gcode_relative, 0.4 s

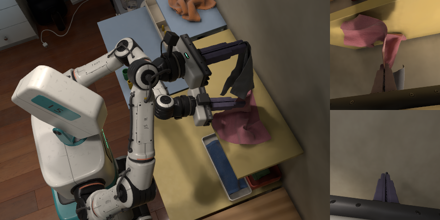R 576 -122 786, 98 7 -21, 7 -100 0, 2. L 614 -123 473, 95 -17 -27, 18 98 0, 2. Base. Camera 267 -600 1515, 9 46 -88, 93 -35 -9

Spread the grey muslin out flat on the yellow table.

T1 G91 G1 X0.4 Y0.2 Z0.1 A0.0 B0.0 C0.0 S0.3
T2 G91 G1 X-2.7 Y0.0 Z33.3 A0.0 B0.0 C0.0 S0.0
